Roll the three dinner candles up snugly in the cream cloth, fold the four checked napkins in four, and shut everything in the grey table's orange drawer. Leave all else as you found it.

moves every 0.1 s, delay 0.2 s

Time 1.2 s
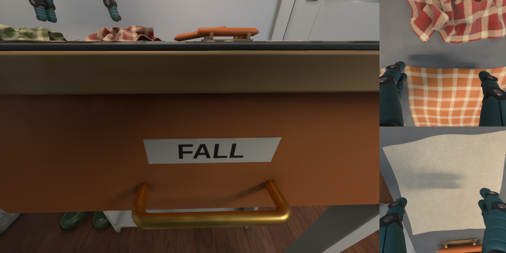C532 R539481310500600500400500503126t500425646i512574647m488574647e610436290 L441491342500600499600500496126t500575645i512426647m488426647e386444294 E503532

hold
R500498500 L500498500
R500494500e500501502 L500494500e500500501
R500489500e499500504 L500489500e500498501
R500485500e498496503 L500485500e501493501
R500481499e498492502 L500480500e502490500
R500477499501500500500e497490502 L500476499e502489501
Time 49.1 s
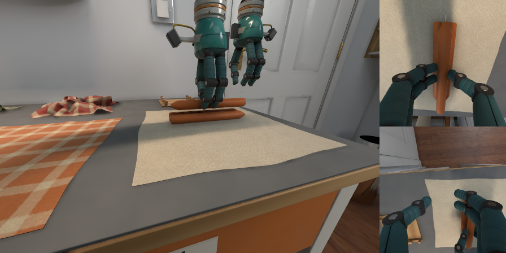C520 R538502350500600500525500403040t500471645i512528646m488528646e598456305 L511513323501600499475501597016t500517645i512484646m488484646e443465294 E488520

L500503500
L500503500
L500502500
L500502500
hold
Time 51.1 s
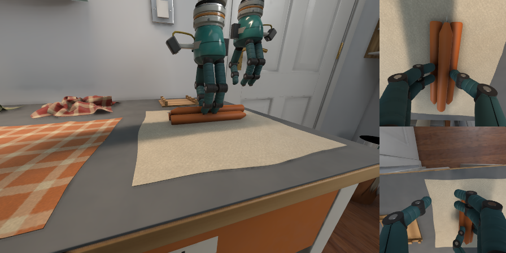C520 R538502350500600500525500403040t500471645i512528646m488528646e598456305 L511516323501600499475501597026t500521646i512478646m488478646e442467294 E488520

hold
Rt500504500i500495500m500496500 L500497500t500501500m500501500
L500494500
Rt500504500m500496500 L500491500
L500490500
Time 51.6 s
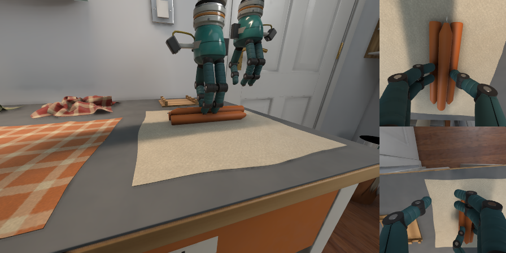C520 R538502350500600500525500403039t500472645i512528646m488527646e598456305 L511515323501600499475501597026t500522646i512479646m488478646e442466294 E488520

L501490500i500499500
Rt500503500i500497500m500498500 L499491501t500502500i500498500m500499500
R500501500t500499500i500501500m500501500 L493492504
R499502501t500500501i500500501m500500501 L485492508t500501500
R499505502t500499500i500501500 L478494512m500499500
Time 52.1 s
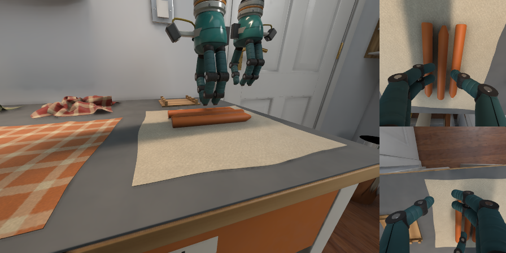C520 R538502350500600500525500403030t500476645i512523646m488523646e598456305 L511510323501600500475501597027t500523646i512478646m488478646e443464294 E488520

R499507503m500499500 L473496514
R499509503 L474499514
R498509503 L477502513
R498510503 L477505512
R498511504 L477507512
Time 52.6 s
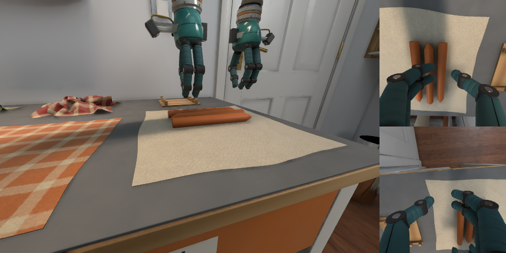C520 R538505352500600500525500403030t500476645i512523646m488523647e598458306 L500508329501600499475501597030t500524646i512477646m488477646e435462294 E488520

R498511504 L478508512
R499511504 L479508512
R499510503 L481508511
R498508503 L482508510501499501500
R498506502 L486507508
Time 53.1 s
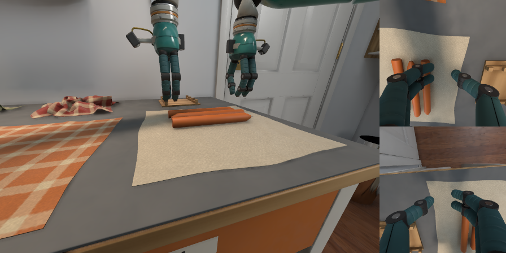C520 R537511354500600500525500403030t500476645i512523646m488523646e597460307 L488511336501600499475501597030t500524646i512477646m488477647e427464293 E488520

R499505502 L490505506500500500500
R500503501 L495502503
hold
L500500500
hold
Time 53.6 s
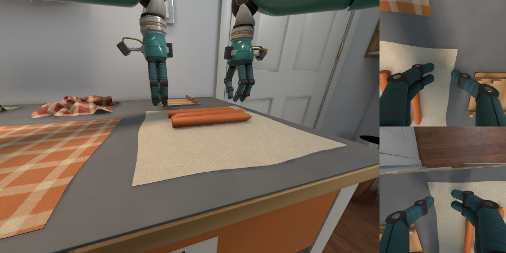C520 R536514355500600500525500403030t500476645i512523646m488523646e596462307 L481514340501600500475500597030t500524646i512477646m488477647e424466292 E488520

L500501500
R500503500499500499500 L501503499
R499506500 L501506499499500500500
R498508500499500500500 L501508499
R498509499499500500500 L502509499498500499500
R498508499 L501508499
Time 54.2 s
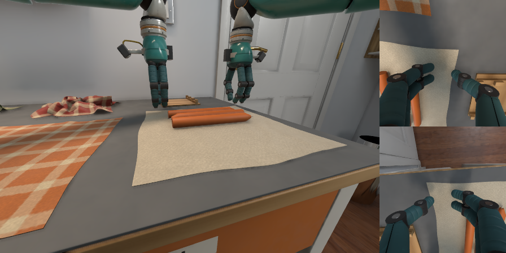C520 R536516355500600499525499403030t500476645i512523646m488523646e595463308 L481516340501600499475501597030t500524646i512477646m488477647e424466292 E488520

R499507500499500500500 L500507499
R499506500 L500506500
R500505500 L500505500
R500504500 L500503500
R500503500 L500502500
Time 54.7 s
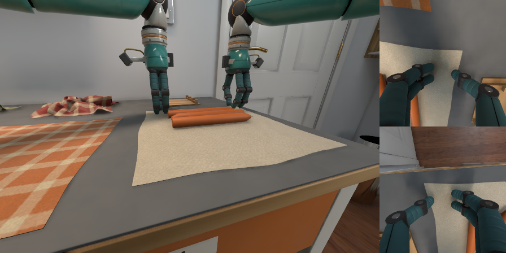C520 R535520354500600497525497403030t500476645i512523646m488523646e594465308 L482520339501600498475503597030t500524646i512477646m488477647e424469292 E488520

L500502500
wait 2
R500501499t500501500i500499500m500499500 L500502499t500498500i500501500m500501500
R501501498t500505499i500496499m500496499 L500502498t500494498i500504499m500504499
R501501497t500504500i500496500m500496500 L501502497t500499500i500500501m500501500
R501501497i500496500m500496500e502497499 L501501497t500495498i500503499m500504499
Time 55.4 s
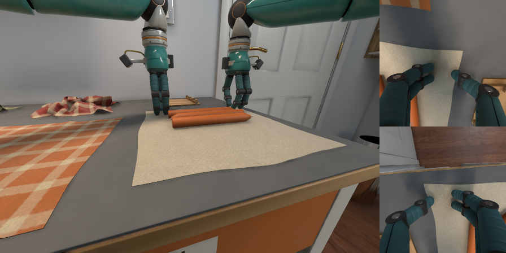C520 R535521354500600498525498403030t500476645i512523646m488523646e594465308 L482521339501600498475502597030t500524646i512477646m488477647e424469292 E488520

R501501497t500503501i500496501m500496501e502496499 L501501497t500498501i500502501m500502501
R501501497t500504500i500496500m500496500 L501501497t500497500i500504500m500504500
R501501497t500504500i500495500m500495500 L501501497t500497501i500504501m500504501
R501501497t500505500i500495500m500495500 L501501497t500496500i500505500m500505500
R501501497t500505500i500495500m500495500 L501501497t500496500i500505500m500505500
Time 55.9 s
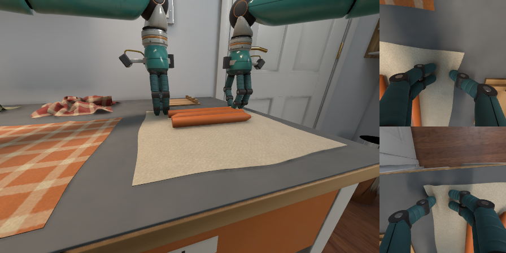C520 R536520353500600498525498403020t500480646i512517647m488517647e596464308 L482521338501600498475502597022t500520645i512481647m488481647e424469292 E488520

Rt500505500i500495500m500495500 L501501497t500495500i500506500m500505500
R501501498t500505500i500495500m500495500 L501501497i500505500m500505500
R501501497t500505500i500495500m500495500 Lt500495500i500505500m500505500
Rt500505500i500495500m500495500 L500501498t500495500i500506500m500505500
Rt500505500i500495500m500495500 Lt500495500i500506500m500505500
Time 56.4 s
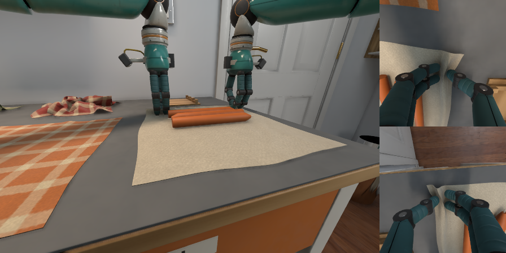C520 R536520352500600498525498403007t500486646i512510647m488510647e597464307 L482520336501600498475502597010t500515645i512488647m488488647e423469292 E488520

Rt500505500i500495500m500494500 Lt500495500i500506500m500505500
Rt500506500i500495500m500494500 Lt500495500i500506500m500506500
Rt500504499i500495499 Lt500495500i500506499m500506500
Rt500509496i500493497m500493497 L500502501t500495500i500506499
Rt500515493i500488495m500488494 Lt500497499i500503499m500503499
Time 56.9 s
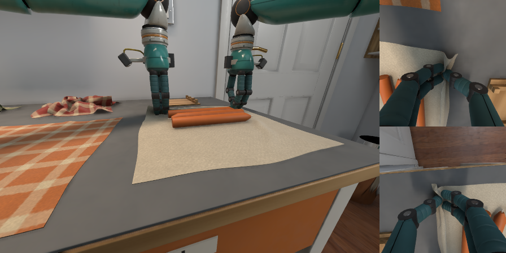C520 R534519357500600498526498404000t500490646i512505647m488505648e595463314 L480520341501600498474503596000t500509646i512494647m488495647e421469296 E488520

Rt500519490i500485493m500485492 Lt500491496i500509496m500509496
Lt500485492i500514493m500514493
Lt500481490i500516492m500517492
Lm500516492
hold
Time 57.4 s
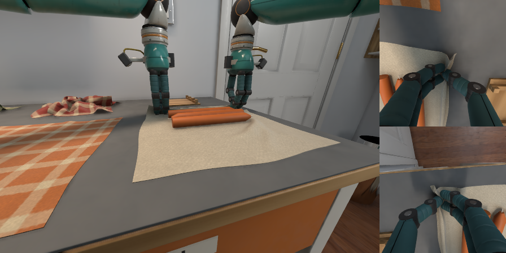C520 R534520357500600498526498404000t500492646i512503647m488503647e595463314 L480519341502600498474502596000t500507646i512496648m488496648e421469296 E488520

hold
R501499500501500500500 L500499500
R501496498 L500496499501500501500
R501492497502500500500 L500492498502500501500
R501489497503500500500 L500490497503500501500
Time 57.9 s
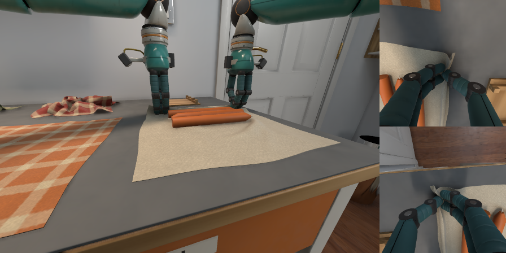C520 R534519357500600498526498404000t500492646i512503647m488503647e595463314 L480519341502600498474503596000t500507646i512496647m488496648e421469296 E488520

R501489496503500501500 L500489497503500501500
R502491495503500501500 L501490496503500501500
R502492494504500501500 L501491495504500501500
R502492493504500501500 L502492493504500501500
R502492491504500501500 L502493490504500501500
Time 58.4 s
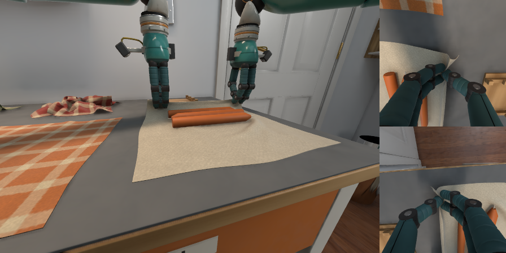C520 R537515349499600503525503403000t500492646i512503647m488502647e600461305 L483515334500600503475497597000t500507646i512496647m488496648e421467291 E488520

R503493489504500501500 L503493489504500501500
R504495489505500501500 L503494489505500501500
R504497489505500501500 L503496489505500501500
R503498488504500501500 L503499488504500501500
R503500488504500501500 L503500488504500501500
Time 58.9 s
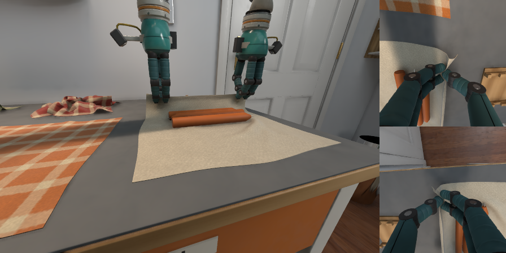C520 R538511344497599511525512404000t500492646i512503647m488502647e606459301 L484511329498599511475488596000t500507646i512496647m488496648e419464291 E488520

R504501488504500501500 L503501488504500502500
R504501488503500501500 L503501488503499501500
R503500489503500501500 L504500489503500501500
R503500489503500501500 L503501489503500501500
R503501489503500501500 L503501489503500501500t500482491
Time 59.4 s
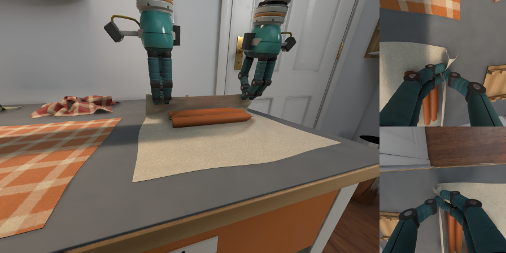C520 R540511337495598519525520405000t500492646i512503647m488502647e612457296 L486511323496598519475481595000t500507646i512496647m488496648e417464290 E488520

R503501490 L502501490
R502501491501500500500 L502501491501500501500
R502501492502500500500 L502501491502500501500
R503501492 L503501492
R503501492501500501500 L503501492501500500500
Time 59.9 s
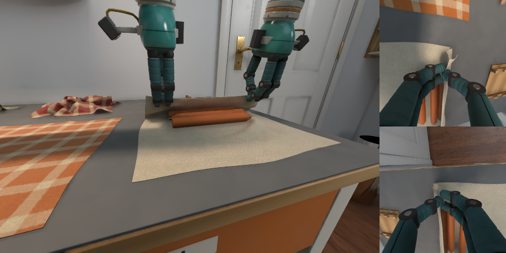C520 R541511332494597524525524406000t500493646i512503647m488502647e616456292 L487512318494597524476476594000t500507646i512496647m488496648e417464290 E488520

R502501492501500501500 L502501492501500500500
R502501493501500500500 L502501492501500500500
R502501493501500500500 L502501493501500500500e501496500
R502501493501500500500 L502501493501500501500e500491500
R502502492501500500500 L502501493501500501500e500490500
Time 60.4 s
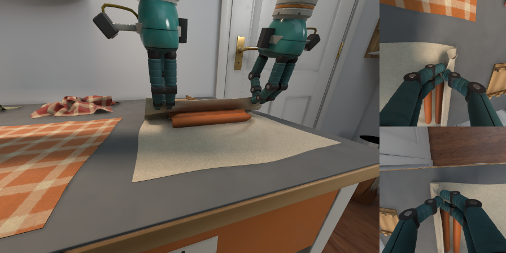C520 R542512328493596526524527407000t500493646i512503647m488502647e618455289 L488512313494596526476473593000t500507646i512496647m488496648e418464290 E488520

R502502493501500501500 L502502493501500500500e501493500
R502501493501500501500 L502501493501500500500e500495500
R502500494501500500500 L501501493501500500500
R501501494501500500500 L502501494
R501501495501500500500 L501501495
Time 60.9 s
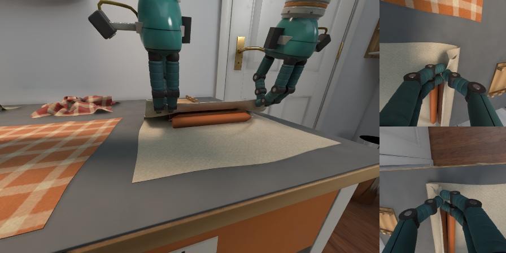C520 R543513324492596528524529407000t500493646i512503647m488502647e620454286 L489513309493596529476471593000t500507646i512496647m488496648e419460290 E488520

R502501496 L501501496
R501501497 L501500497501500500500
L501500498
R500500499
hold
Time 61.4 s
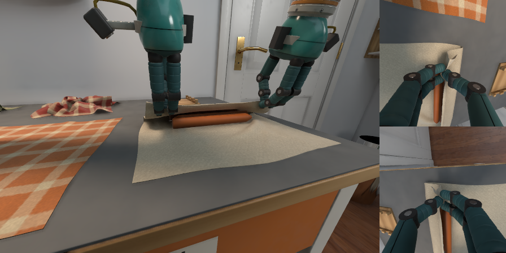C520 R544513321492595530524531408000t500493646i512503647m488502647e621453284 L490513307493595530476470592000t500507646i512496647m488496648e419460291 E488520

hold
R501501499 L500502498
R501503497 L501503497
R501504496 L501504496
R502504496 L501504496
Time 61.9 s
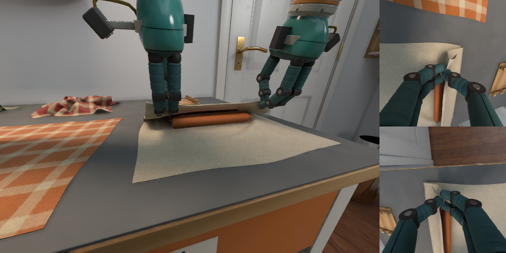C520 R544513321492595530524531408000t500493646i512503647m488502647e622453284 L490513306493595530476469592000t500507646i512496647m488496648e419461291 E488520

R501504496 L501504496
R501503497i500486493 L501503496t500483491i500515493
Rt500509495i500494496m500495496 Lt500491494i500507495m500507495
R501500499t500494499i500509499m500510499 Lt500506498i500491498m500492498
R500500499t500484500i500517499m500521500 Lt500517500i500483499m500483499
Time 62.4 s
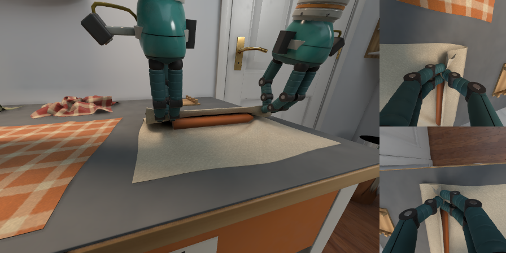C520 R545515319492595530524531408000t500493646i512503647m488502647e622453283 L491515304493595530476469592000t500507646i512496647m488496648e420462291 E488520

Rt500481500i500521500m500521500 Lt500519501i500479500m500479500
Rt500487501i500515501 L500500500i500485501m500485501
Ri500507500m500506500 Lt500505500m500493500
Rt500499500i500502500 Li500498500
hold
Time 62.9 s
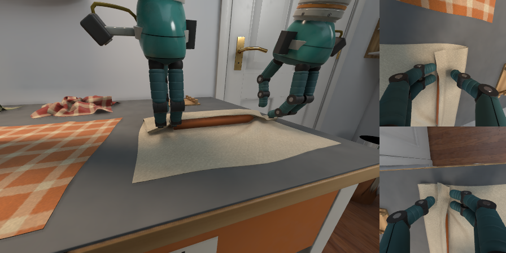C520 R545515318492595529524530408029t500476645i512522647m488522646e622453283 L491515304493595530476469592029t500524646i512478646m488478647e420462291 E488520

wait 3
L500500499
hold
R500500499
hold
R501500499 L501500499
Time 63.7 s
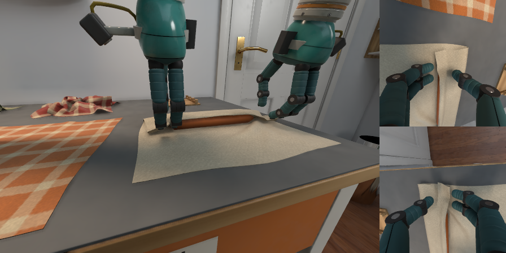C520 R545515318492595529524530408032t500475645i512524646m488524646e622453283 L491515304493595530476469592032t500525645i512476646m488476646e420462291 E488520

R501497498 L501498498499500500500
R501494497498500499500 L501494497498500500500
R501490496496500499500 L501490496496500499500
R501487495495500499500 L501487495494500499500
R502486494494500498500 L501485495494500498500
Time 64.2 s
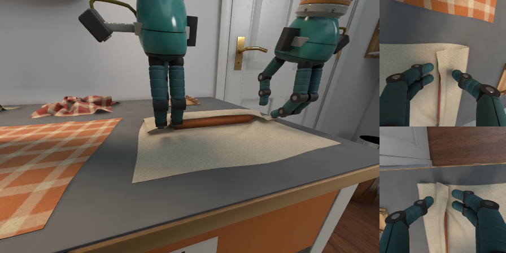C520 R545514317493596528524529408032t500475645i512524646m488524646e622453283 L491514303493596529476471593032t500525645i512476646m488476646e420461291 E488520

R502485495494500498500 L502485494494500498500e497485498
R501487495495500499500 L501487495495500499500e498483498
R500491496496500499500 L501490497496500499500e500485498
R500496498 L501496498
R500498500499500500500
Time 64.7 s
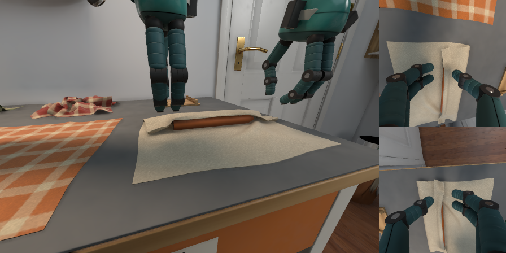C520 R546507314495598519525520405032t500475645i512524646m488524646e622451283 L492507300496598519475481595032t500525645i512476646m488476646e420456290 E488520

hold
hold
R500504494498500499500t500503500i500497500m500497500 L502503495498500500500t500497500i500503500m500503500
R500507488496500499500t500504499i500497499 L503507489496500499500t500496499i500502500m500502500
R500510483495500499500t500502500i500498500 L505510484495500499500t500497500i500502500m500502500
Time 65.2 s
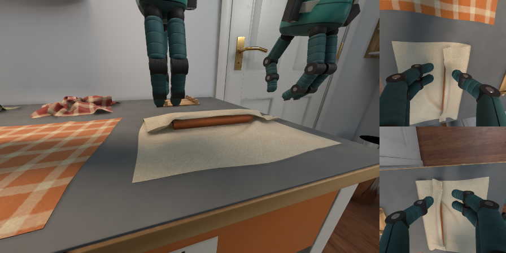C520 R546506314495599517525517405032t500475645i512524646m488524646e621450284 L492506299496599517475483595032t500525645i512476646m488476646e419454290 E488520

R499511481494500498500t500504499i500496499m500497499e499498502 L506511482494500498500t500495499i500503499m500503499
R499512479493500498500t500499500i500501500m500501500e498499503 L506512480493500498500t500501500i500499500m500499500
R499512478493500498500t500504499i500497499m500497499e498504504 L506512480493500498500t500496499i500503499m500503499
R500513479494500498500t500499501i500501501m500501501 L506513481494500498500t500502501i500500501m500500501
R500513482494500499500 L506513483494500498500
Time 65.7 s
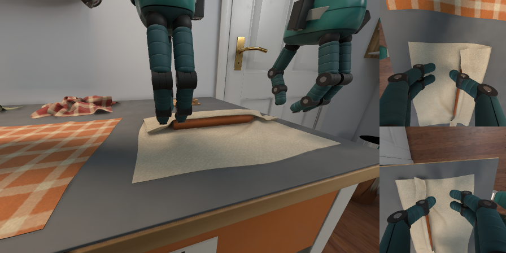C520 R546511305498600507525507404024t500479645i512520646m488520646e620450285 L495511291499600507475493597024t500520645i512479646m488479646e421458291 E488520

R500511486495500499500m500501501 L504511487496500499500
R500510490497500499500e499513504 L503509491497500500500t500501500
R500508495e501522504 L502508495
R501508498e501527504 L501508497
R500506499e499528503 L500506499
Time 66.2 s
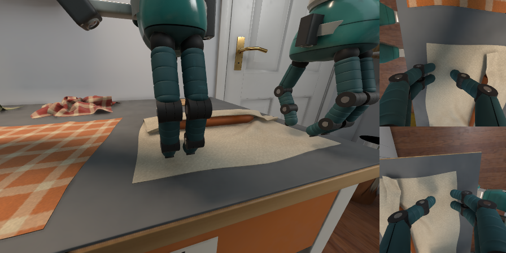C520 R546517295501600498525498403026t500478646i512521647m488521647e620455286 L497517282501600498475502597026t500522646i512479647m488479647e422463292 E488520

R500506499e500526502 L500506499
R501505499e498520501 L500505499
R501504499e499512500 L500504500
Re500507500 L500502500
R500502500
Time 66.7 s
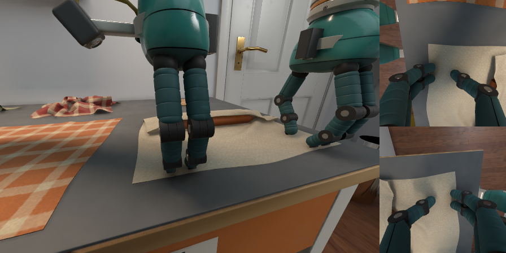C520 R546521294500600497525497403026t500478646i512521647m488521647e620468288 L497521281501600498475503597026t500522645i512479647m488479647e423466292 E488520

hold
hold
R500502501t500502499i500498499m500498499 L500502501t500498500i500502500m500502500
Rt500507498i500494498m500495498 L499502502t500493498i500506498m500506498
R500502502t500512496i500490497m500491497 L499502502t500488496i500511497m500511497
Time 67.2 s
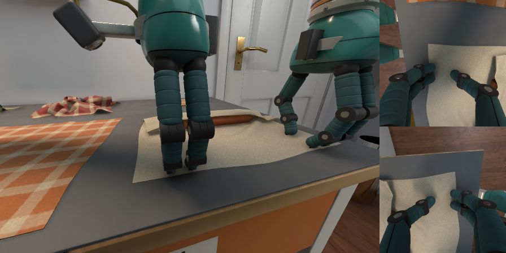C520 R546520295500600498525498403026t500478645i512521647m488521647e620470288 L497521281501600498475502597026t500522645i512479647m488479647e423466292 E488520

R499501502t500515495i500489497m500489497 L499502502t500485495i500512496m500513496
R499500502i500491497m500490497 L500500502t500488496i500510497m500510497
R499500502t500508497i500493498m500492498 L499499503t500492497i500507498m500507498
R500500502t500505499i500494499m500494499 Lt500495499i500506499m500505499
R500500502t500494506i500503504m500503504 L499500502t500496499m500505499
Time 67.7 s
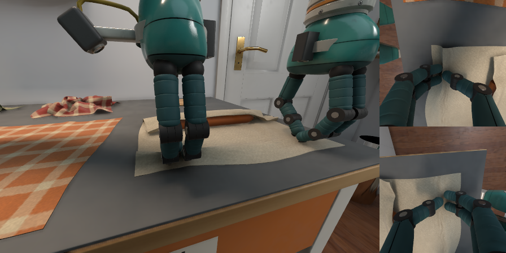C520 R545521296500600497525497403000t500494640i512509643m488509643e620470288 L497521282501600497475503597000t500507640i512492643m488492643e422466292 E488520

R499500502t500494506i500503504m500503504 L500500502t500496499i500505499
R499500502t500496504i500501503m500501503 L500500503t500495499i500505499m500506499
R499500502t500501502i500498501m500498501 Lt500494498
R499501503t500502501i500496500m500496500 L499500502i500506498m500506498
R500501502t500503501i500495500m500496500 Lt500493497m500507497
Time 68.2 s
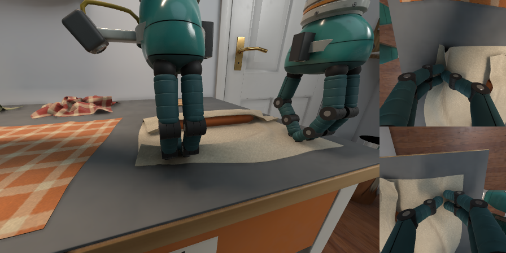C520 R545521297500600497525497403000t500492645i512509646m488509646e619471289 L497521284501600497475503597000t500506641i512495644m488494644e422466291 E488520

Rt500504500i500495500m500496500 Li500507498
Ri500495500m500496500 Lt500492497
Rt500504500i500495500m500495500 Lm500508497
Rt500504499i500497499m500497499 Li500507497
Rt500510495i500492496m500492496 Lt500492496
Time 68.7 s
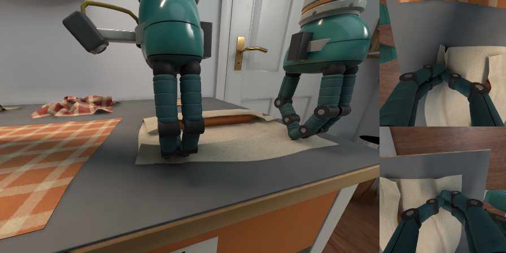C520 R545520297500600498525498403000t500495646i512504647m488504647e619471289 L497521284501600497475503597000t500505642i512495645m488494645e422466291 E488520

Rt500515492i500488494m500489494 Lt500491496m500509497
R500501499t500507495i500495496m500496497 Lt500497498i500502498m500503498
R500500499t500489500i500512500m500512500 L500499500t500511502i500489501m500490501
R500499499t500475502i500520501m500524501 L500498499t500523503i500478502m500479501
R500498499t500477502i500525501m500521501 L500497499t500524503i500478502m500478502
R500497499t500481501i500519501m500518501 L501498499i500485501
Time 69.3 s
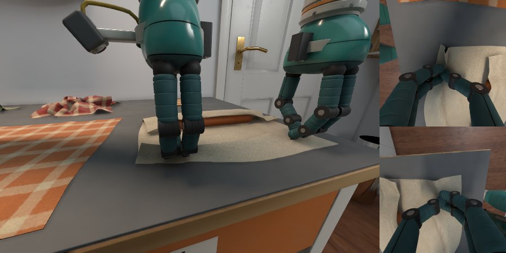C520 R545521297500600497525497403000t500498644i512502646m488503646e619471289 L497521284501600497475503597000t500505642i512495644m488494645e422466291 E488520

R501498499t500489500m500509500 L501498499
R501498499t500495500 L500498498t500502500
R500499498 L500499498
R500499497 L501499498
R500499497 L501499497
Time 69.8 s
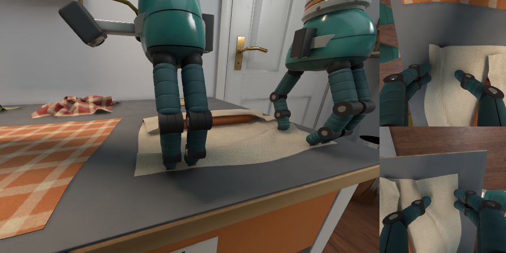C520 R545520296500600497525497403041t500470646i512528647m488528647e619470289 L497519283501600497475503597041t500530645i512472647m488472647e422465291 E488520

R501499497 L501499497
R501499497 L501500497
R501499497 L501500497
L500499497
R500500498e498508501 L500499498
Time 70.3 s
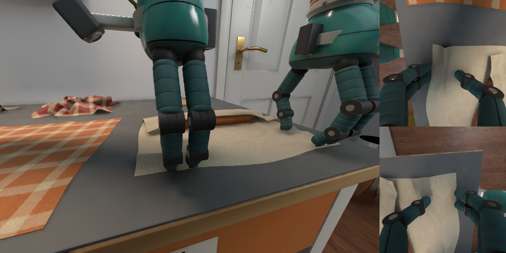C520 R546519295500600498525497403042t500470646i512529647m488529647e620469288 L497519282501600497475503597042t500530645i512471647m488471647e423465292 E488520

R501500498e497517501
Re497516501 L501500499
hold
L500500500
hold
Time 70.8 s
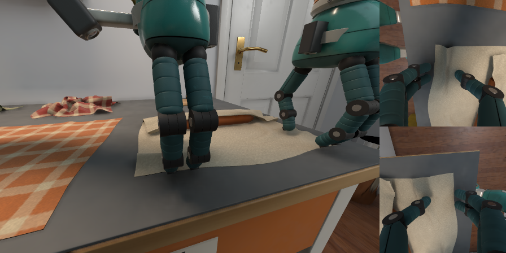C520 R546519294500600497525497403042t500470646i512529647m488529647e619474288 L498519281501600497475503597042t500530645i512471647m488471647e423465292 E488520

hold
R499501500501499499500e491527505 L500501500
R499502500e482558506 L500502500501500500500
R501502500500501500500e485551501 L500504501
R502501499e493522499 L500504500501500500500
